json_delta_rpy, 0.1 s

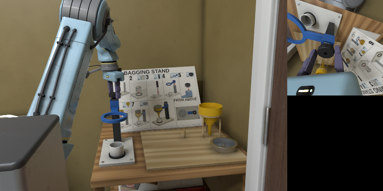R 560 -146 1060, -1 -1 -100, 89 46 -1, 48. Base. Camera -346 -194 1258, 97 -8 -23, -9 -99 -5

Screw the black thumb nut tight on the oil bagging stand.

{"arm": {"position": {"x": -4.2, "y": 3.0, "z": -0.4}, "rotation": {"roll": 0.0, "pitch": 0.0, "yaw": 12.1}}}
